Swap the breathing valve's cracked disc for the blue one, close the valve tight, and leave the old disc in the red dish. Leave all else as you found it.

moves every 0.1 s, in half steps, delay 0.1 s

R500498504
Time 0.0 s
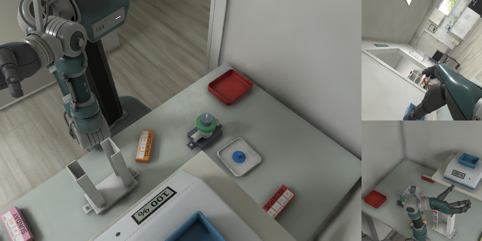C554 R422574316521483404402491481096t515488623i521606624m504606625r487607622l472604602e430667363

hold
Ri501500500r500489501l500498501
Ri502500500m501500500r500458494l502476507
Rm502500500r502437467l506446496
Rm502500500r503449447l507439468
Ri501500500r502476456l504462454
Rr501496479l502488463
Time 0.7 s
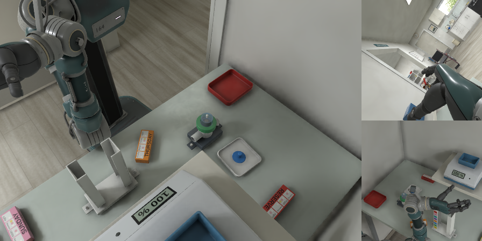C554 R422573317521483404402491481096t515488623i523606624m506606625r489543591l477550598e430667363

Rl500500483
Ri500498501r500501495l501500494
R502502506492500497500t500506501i500491501m500494500
R505508510480498495500t500511501i500486501m500488500
R517514515464492493500t500511501m500488500r500500499
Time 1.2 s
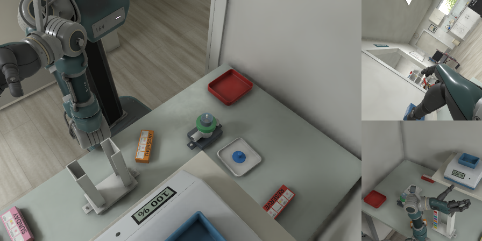C554 R422574317521481404402491481096t515489623i524602625m506605625r490540567l479539560e429668363

R530516522450486496500t500506500i500497500m500495500
R550514530444474502500t500505500i500499500m500495500
R566510533443462510500t500505501i500498500m500498500
R580508536451452518500t500512501i500493500m500494500r500500497l500501498
R588506536458448525500t500502500i500501500m500499500r500500499l500501500
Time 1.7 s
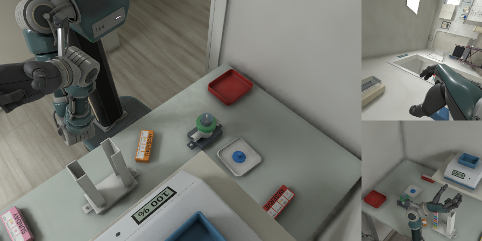C554 R432576323536445424407482469075t515502624i524591626m506592625r490540566l479539559e409683375

R593502541464444527500t500507500i500498500m500496500r500500499l500500499
R599502543468444532500t500495499i500503500m500501500r500500502l500500501
R601504545471444536500r500500501
R601504547473446538500
R599504551475446540500
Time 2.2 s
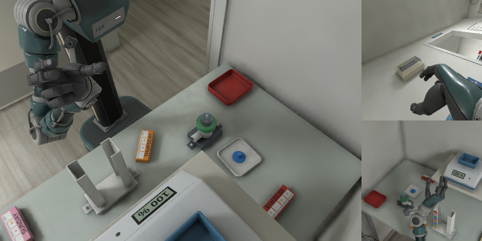C554 R458577334577443471438447442070t515505624i524590626m506590625r490540566l479539559e387681374

R596502553475446542500
R590502553475448542500
R585504548475448544500
R575506542477448544500
R566504533481448545500
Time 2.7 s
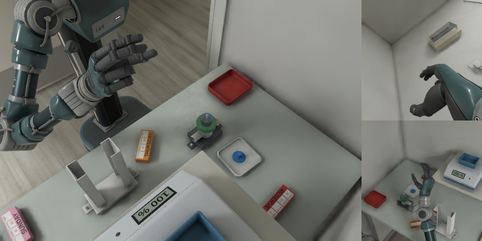C554 R484581349594475522493421439073t515503624i524591626m506591625r490540566l479539559e377663356

R558504524487448545500
R551504514495450546500
R544508507505452548500e521406453
R540512505512454551500e527414462
R540518505518460553500
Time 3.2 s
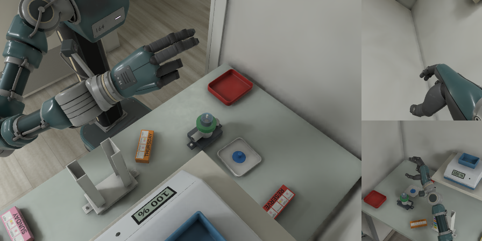C554 R498586355576513564550426455073t515503624i524591626m506591625r490540566l479539559e380640342

R544524507520464556500
R545532511522472560500
R547536515521478564500
R545540519519484566500
R545544519517488567500
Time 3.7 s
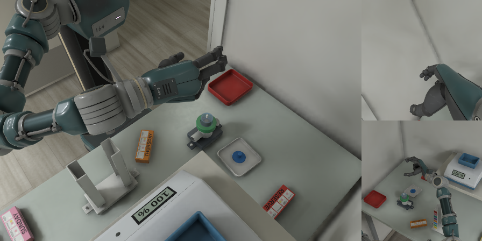C554 R508595358542529586590471466073t515503624i524591626m506591625r490540566l479539559e392624336

R543546519515496569500
R539546519513502569500e556446498
R535548517509508569500
R533548514505514569500
R529548512501520568500
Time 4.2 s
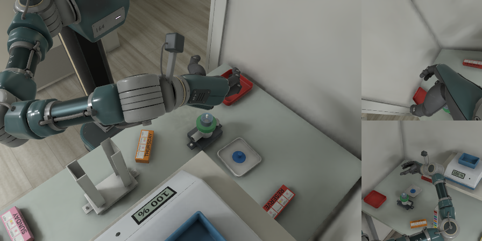C554 R517608362519534592590532469073t515503624i524591626m506591625r490540566l479539559e408611335

R525546510499526566500
R520544505495530564500
R516542503492532562500e549444520
R512540503488536559500e551446522
R510536501484540557500e550450526
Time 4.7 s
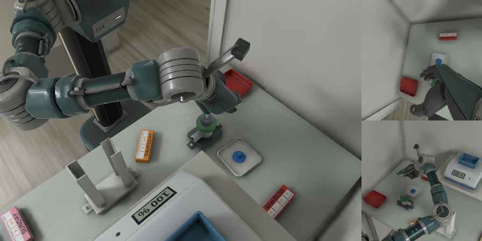C554 R523620363517546587548573452073t515503624i524591626m506591625r490540566l479539559e421598338

R506534498480542555500
R502532498478544551500
R500530498474546548500
R498528498471548544500
R498524502469548542500
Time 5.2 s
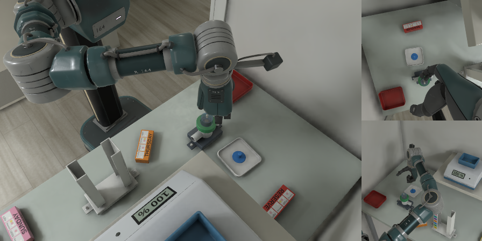C554 R524630360520569570489572432073t515503624i524591626m506591625r490540566l479539559e434587345

R496524504465548540500
R493524508461548537500
R491524511459548535500e558478552
R487526519458546533500
R486530527454544531500
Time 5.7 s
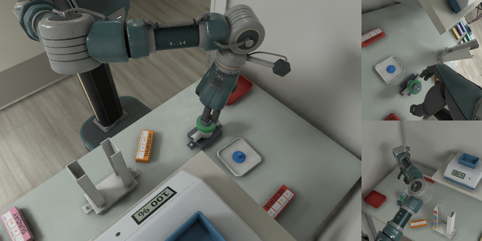C554 R523638359515592535439537430073t515503624i524591626m506591625r490540566l479539559e448580356

R486532531458536527500e558502554
R488530529466528522500e550498554
R491518519479516513500e533496538
R495508512490506505500
hold
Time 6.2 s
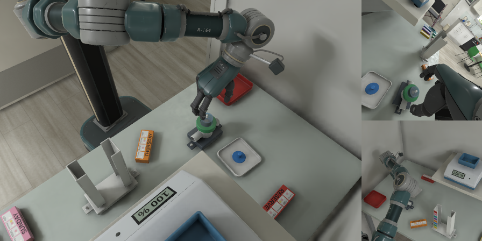C554 R519645364501600501417501445073t515503624i524591626m506591625r490540566l479539559e460578369

hold
hold
R500498502
hold
R500498504
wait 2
R498502504
R492518503
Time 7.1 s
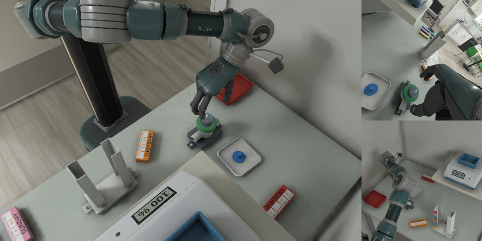C554 R519645364500600500416500445073t515503624i524591626m506591625r490540566l479539559e461578370

R486540503
R484566503
R484582505
R490576505e509534493
R496556504
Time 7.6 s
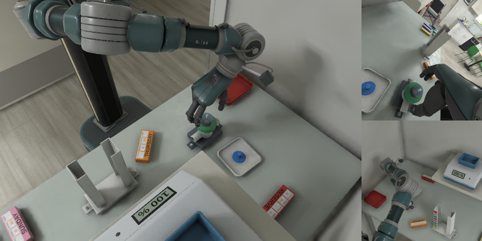C554 R516657365500600500417500445073t515503624i524591626m506591625r490540566l479539559e460583366

R500528502
R500508502
hold
hold
Rt500507500i500496500m500494500
Rt500512500i500490500m500489500
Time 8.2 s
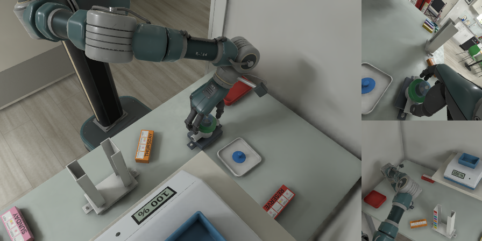C554 R515665365500600500417500445073t515503624i524591626m506591625r490540566l479539559e461587366

Rt500513500i500489500m500488500
Rt500505500i500489500m500495500
Rt500498500i500496500
Rt500506500m500496499
Rt501521497i499492499m500490498r500500498l500500498
Rt502535493i499485498m500484496r500500497
Rt503536491i498483497m500483495l501500497
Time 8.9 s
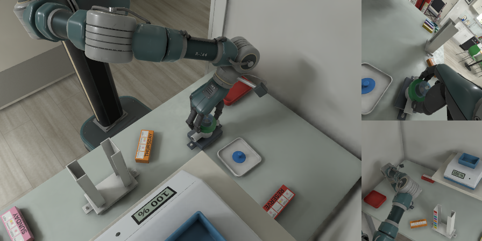C554 R515665365500600500417500445053t515512624i524580626m506580625r490540565l478539559e461587366

Ri498482497m500481495r500500497
Rt502533492i498483497m500482496r500500497l501501498
Rt502530493i499485497m500484496l501501498
Rt501527495i499486498m500486497r500500497l500500498
Rt502534491i498483497m500482495l500500498
Rt502536490i498482497m499481495r500501497l500500498
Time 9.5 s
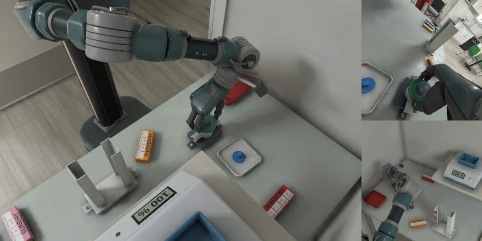C554 R515665365500600500417500445051t515514625i524579626m506580625r490540560l479540554e461587366

R500500502500492500500t502537490l500501498
R500500502500482500500r500501498l500501498
R498498502500466500500
R498498502500448500500r500501499l500501499
R500498502498428500500
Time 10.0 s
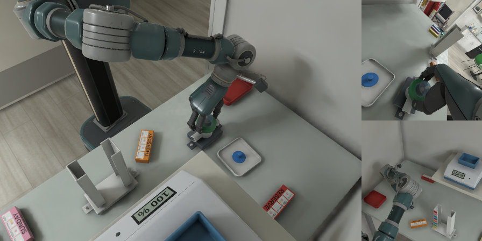C554 R515665365500600501427500431051t516514625i524579626m505580625r490541557l478541551e460585365

R500498502498408500500e460482469
R498498500498396500500r499501499e444500448
R500498498498394500500
R500498498498394498500
R500498498498394498500
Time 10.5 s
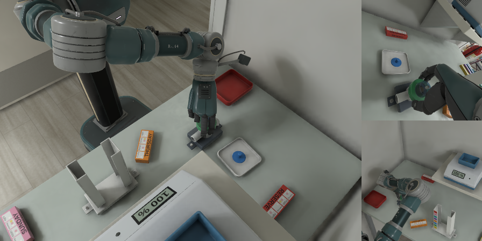C554 R515665365499600500504500400051t515514625i524579626m505579625r490542556l478542551e449583356

R500498496498394500500t503536490m501482495r500501500
R500498496498394500500e411502453
R500498496498394500500
R500498496498396498500t501536491i498484497m499483495e422508468
R502498496500404498500
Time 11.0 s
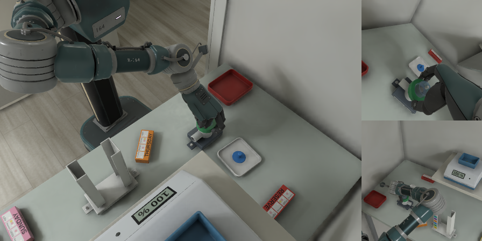C554 R515665365499600500584501445051t517513624i525579626m507579625r490543556l478542551e428582344

R500498496500420500500
R500498496500432500500
R500498496500438498500
R500498496500438498500e479548480
R500498496500438498500e480582474
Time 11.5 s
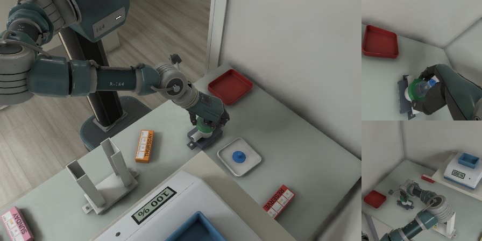C554 R515665366499600500600501510051t517513625i524579626m506579625r490543556l478542551e418585340

R500498496502438500500e488600477
R500498496502430500500e505608486
R500498496502416500500e526610496
R498498496502404500500
R498498498502398500500t499535491i498481497m500481495
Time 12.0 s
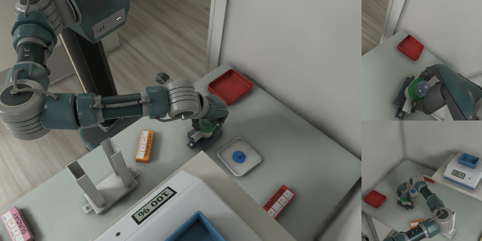C554 R515665365500600499573501568051t517515625i524580626m506580625r490543556l478542551e418608336

R498498500502402500500
R498498500502420500500
R500498500502446500500
R500498500502474502500
hold
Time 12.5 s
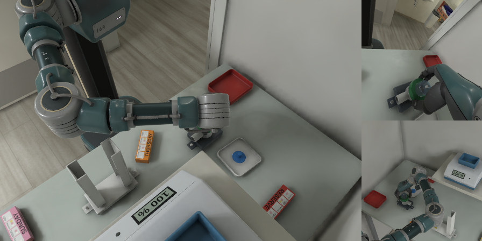C554 R515665365501600500514500599051t515515624i525581626m506581626r490543556l478542551e434616341

hold
R500498502t500527494i498484498m500483496
R500498504500504502500t500511499i499494500m500493499e502490500
Rt500499500i500501500m500501500e500490500
R500498504502506500500
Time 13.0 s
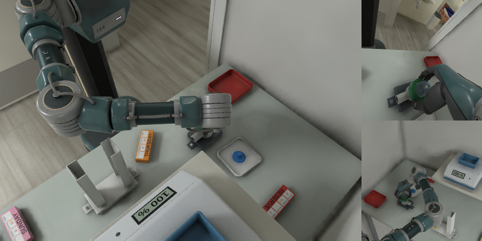C554 R515665365500600499513501599052t515514625i524581626m506581626r490543556l478542551e435615342

R500498504502506500500t501499500i500502500m500502500
R500498504500510502500t501499500i500502500m500502500
R500498504500524502500t501495500i500505500m500505500r500499501l500500501
R500498502500544500500t500488499i500509499m500509499r500498503l501498503
R500500502500572500500t500490500i499507500m500506500r500497505l501497504
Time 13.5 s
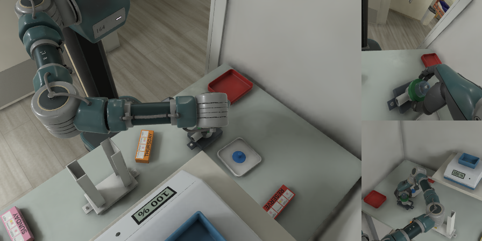C554 R515665365500600500526500597061t515510625i525586626m506586626r490543557l478542551e433615341

R500500502500594500500t500495500i499502500m500502500r500498506l500499503e428482475
R500498502500598500500m500499500r500500504l500499502
R502498502500592498500t500502500r500500504l500500502e449452488
R504498504500584498500r500500502
R502498504500578500500r500500502l501500502
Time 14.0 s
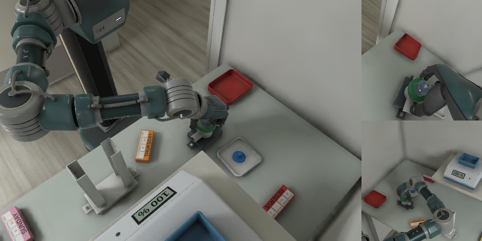C554 R515664365500600500586500550072t515503624i524590626m506590626r490540564l478539556e417609336

R500500502500576500500r500500502
R502498500500576500500l500500502e506456506
R502500502500576500500l500500502
R502498502500578500500
R500500502500588498500
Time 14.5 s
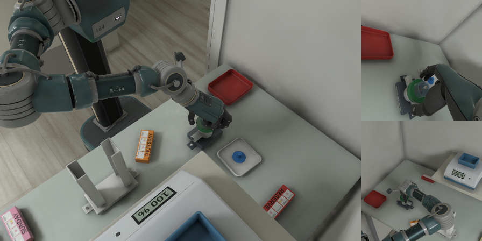C554 R515664365499600500600501493071t515504624i524590626m506590625r490540566l478539559e416597337

R500498502500600498500e559494516
R502500502500608500500
R502498502500610500500e590490535
R500500504500610500500
R498498504500610502500
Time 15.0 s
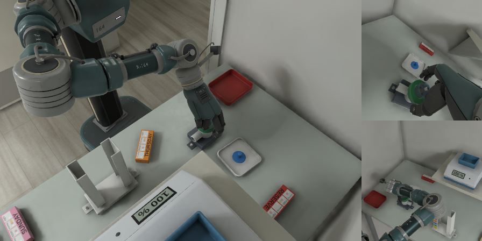C554 R516665365501600500551500414071t515504624i524590626m506590625r490540566l478539559e432596342

R498502504502610502500e583516544
R498502504502610502500e580492554
R498500506502610502500e572478557
R498498506500608502500e564480557
R498498504500602502500e551486550
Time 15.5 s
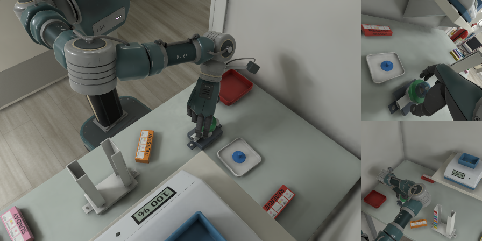C554 R515665365500600500458500409071t515504624i524590626m506590625r490540566l478539559e452595354

R498498504500592500500e541492541
R500498504500562500500
R500500502502528500500
R498500502
hold
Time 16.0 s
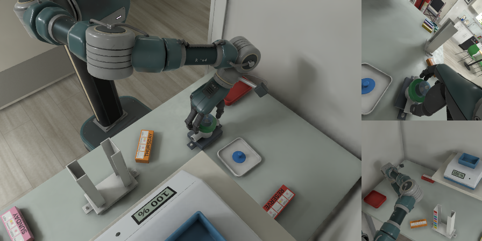C554 R515665365500600500416500446071t515504624i524590626m506590625r490540566l478539559e460593362

hold
hold
R500500502498498500500t500504500i500497500m500496500
R500500502498494500500t500510500i500492500m500491500
R500498502500482500500t500512500i500489500m500488500
R502498502500462500500t500510500i500490500m500494500
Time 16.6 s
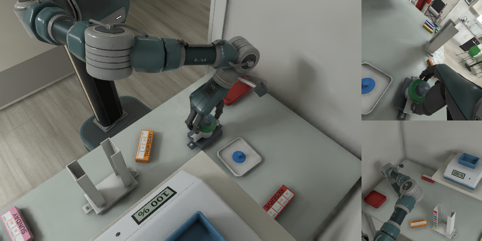C554 R515665365500600500418500443060t515509624i524584626m506584626r490540566l478539559e460593362

R500498502500432500500t500506500i500499500m500499499r500500499e481470491
R500498502498404498500t501519498i499495500m500493498r500500497l500500498
R500498502498390498500t502532493i499488498m500486496l501500497
R502498500498386500500t502534492i499486498m500485496r500500497
R502498498498386500500t502536490i499481496m500480495r500500497l501501498e433474459
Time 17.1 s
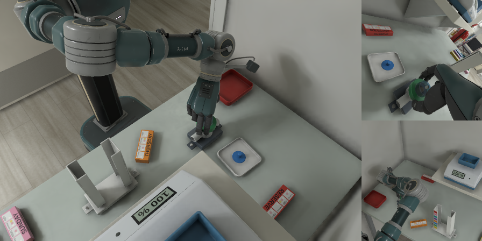C554 R515665365500600500477500403052t515514625i524580626m506581625r490540564l479539557e453586358

R502496498498388500500t503535491i498483497m500481496r500500497l501501498
R502496498498388498500t503533492i498485497m500483496r500500497l500500498e415490454
R504496498500386498500t503530493i499487498m500486497r500500497l500500498
R504496498500386498500t502527495i499490499m500488498l500500498e409508457
R502496498498390498500t502524496i499491499m500490498r500501497l500501498
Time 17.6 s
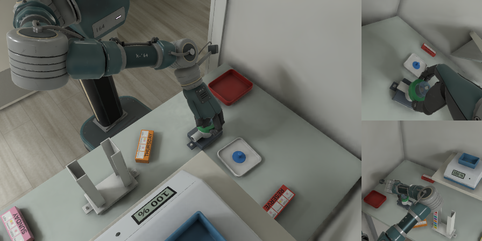C554 R515665365499600501571501429052t515512625i524579625m506579625r490540559l479540554e433583346

R502496500498406498500t501522496i499493499m500491498l500501498e441498482
R502498500500422498500t500520497m500491498e461492491
R504498500500430500500t499519497m500492498r500501499l500501499
R504496500500434500500t499521497m500491498
R502496500502436498500t499524496i499491499m500490498r499501499e479554478
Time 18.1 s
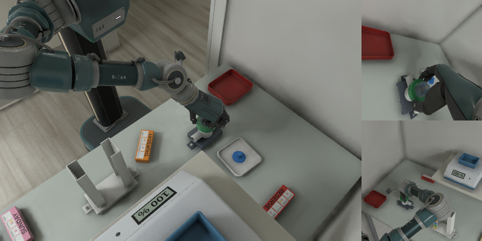C554 R515665366499600499600501499052t517512624i524579625m506579625r490541557l478541551e420583342

R502496500502438498500t499525496i499490499m500489498r499501499e480584472
R502496500502436498500e488602475
R500496500502428500500m500489497r500501499e505610484
R500496500502418500500e521608493
R500498500502408500500
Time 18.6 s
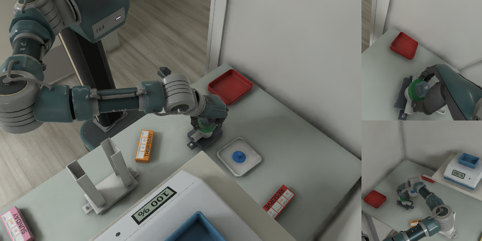C554 R515665366499600499583501555052t516513625i524580626m506580625r490542556l478542551e417602336

R498498500502398500500
R498498502502400500500
R500498504502418500500e572514527
R500496504502446500500
R500496504502474502500
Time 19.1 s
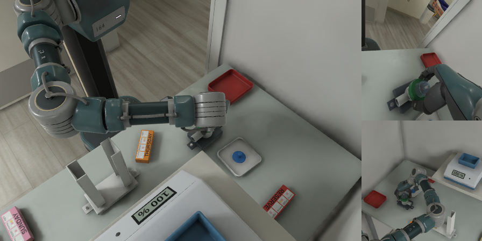C554 R515664365501600499520501598052t516514625i524580626m506580625r490543556l478542551e432614341

R498498504502492502500
hold
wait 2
Rt501518497i499491499m500490498
R500498504500502500500t500507500i500497500m500496500
Rt500499500i500501500m500501500
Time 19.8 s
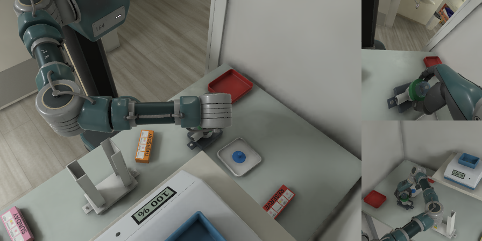C554 R515664365500600500513500599052t514514624i524580626m506580625r490543556l478542551e435614342

R500498502500506500500i500502500
R500498502500516500500t500499500i500502500m500502500
R500498502500532500500t500499500i500503500m500502500
R500500502500564500500t501495500i500505500m500505500r500500501l500500501
R500500502500592500500t501491500i500508500m500508500r500499504l501498503e428486475
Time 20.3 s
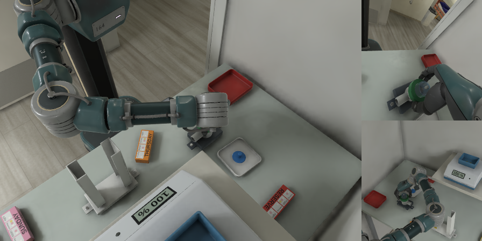C554 R515664366500600500525500597058t514510625i524583626m506583626r490543556l478542551e432614341

R500498502500600500500t501493500i500506500m500506500r500497505l500499503
R502496502500598500500t500497500i500503500r500498506l501498505
R504502502500590500500r500499503
R504498502500582498500r500500502l500500503e474438498
R502498502500576498500r500500502l500500502
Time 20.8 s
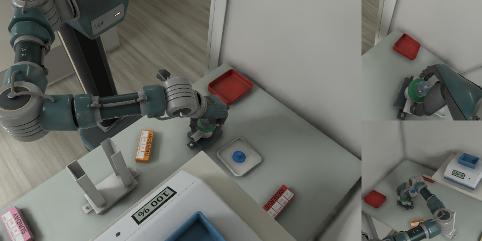C554 R515664365499600500587501548072t515503625i524590626m506590626r490540562l479539556e416608336

R500498502500578500500e498478502
R500498502500580500500r500500502l501500501
R500500500500584500500r500500502l501500501
R502498500500594500500r500500502
R502498502500606500500
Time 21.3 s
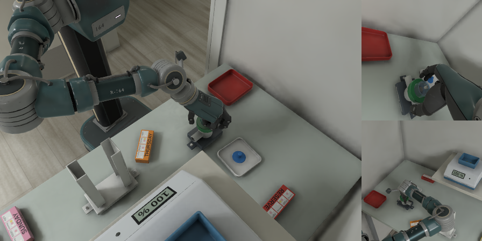C554 R515664365499600500598501482072t515503625i524590626m506590626r490540565l479540559e416601336

R502500502500612500500
R500500502500612500500e590496533
R500500502500612500500
R498498502500612502500
R498500506500612504500e589496551
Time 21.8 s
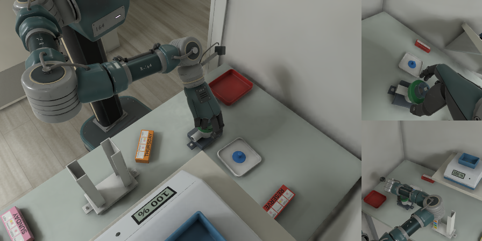C554 R516664365501600500542500409072t515503625i524590626m506590626r490540566l479539559e436601343

R498502506502612504500e584460560
R498500506500614502500e574456561
R496498504500612502500e564460561
R498498504500602502500e552468556
R500496504500588500500e539480543
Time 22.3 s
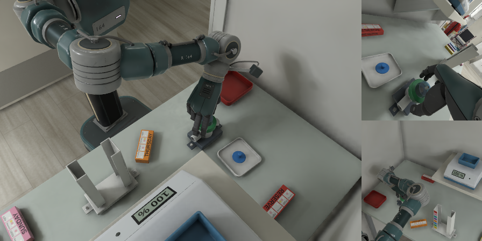C554 R515665365500600500446500416072t515503625i524590626m506590626r490540566l479539559e455594357

R500498504500556500500
hold
hold
hold
Rt500504500i500496500m500495500
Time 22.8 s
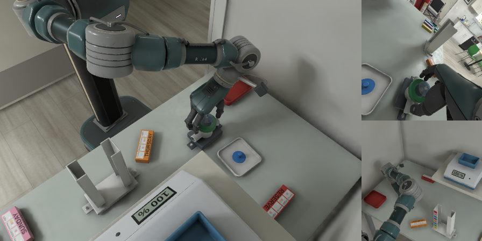C554 R515664365500600500416500445072t515503625i524590626m506590626r490540566l479539559e460592362

R500500502500496500500t500509500i500491500m500489500
R500500502500482500500t500511500i500490500m500488500
R500498502500462500500t500510500i500490500m500495500e490480497
R500498502500430500500t500498500i500495500m500500499
R502498502498404498500t500504500i499498500m500496499
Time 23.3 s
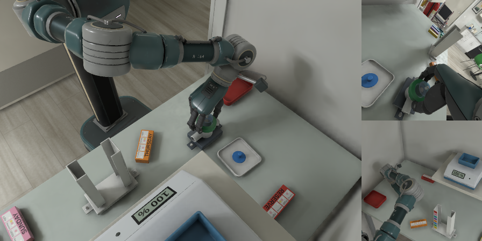C554 R515664365500600500428500431054t515511625i524580626m506581626r490540566l479539559e459590362

R502498502498390498500t501519497i499492498m500489497r500501498l500500498e450464468
R502498502498386500500t502533493i498486497m500483496r500500497
R502496502498386500500t502536491i499484497m500482495l501500497e433474459
R502496500500388500500i499483497m500481495r500500497
R502496500500388500500t502532493i499484498m500482496r500500497l501501498e417490454
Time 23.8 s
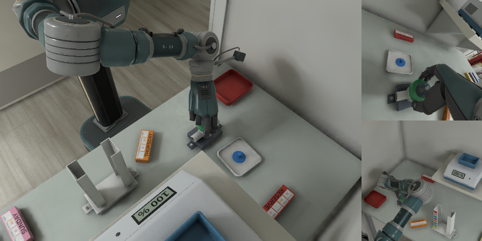C554 R515664365500600500518500402051t515513625i524578625m506579625r490540563l479539557e447582354

R502496500498388500500t501529494i498486498m500484496r500500497l500500498
R502496500498386498500t501526495i499489498m500487497r500500497l500500498e411502459
R502496500500390498500t500522497i499491499m500489498l500500498
R502496500500406498500t500519497i499493499m500491498r500501497l500501498e443498482
R502496500500424500500t500516498i499494499l500501498
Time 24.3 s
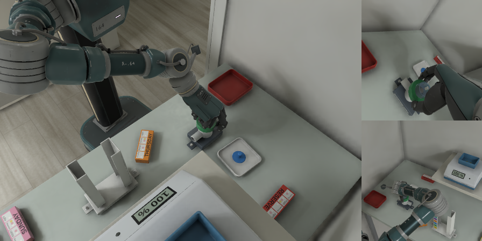C554 R515664366499600500592501461051t516512625i524577625m506578625r490540559l479540553e425582343

R502496500500434500500t499515498i499494499m500492498e478494496
R502496500500436500500t499516498m500491498r499501499l500501499
R500496500500438498500t499520497i499493499m500491498l500501499e479544480
R500496500500440500500t499522497i499492499m500490498r500501499e476580470
R500496498502438500500m500489498r500501499e482602471
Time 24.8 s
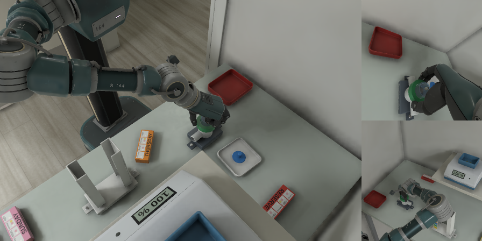C554 R515664366500600499598500519052t516512625i524578625m506578625r490541557l478542551e419584341

R500496498502430500500i499491499e499612480
R500496500502420500500r500501499
R498496500502412500500
R498498500502400500500t498520497
R498498500502398500500
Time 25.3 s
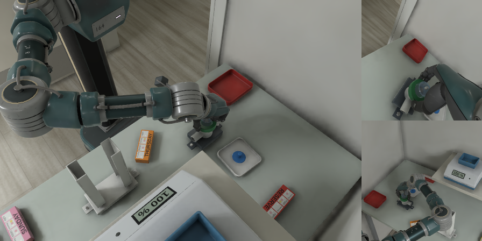C554 R515664366500600499564500577051t516513625i524578626m506579626r490543556l478542551e420606337

R498496500502412502500e576550530
R498496502502438502500t497518497i499491499m500489497
R498498502502468502500
hold
hold
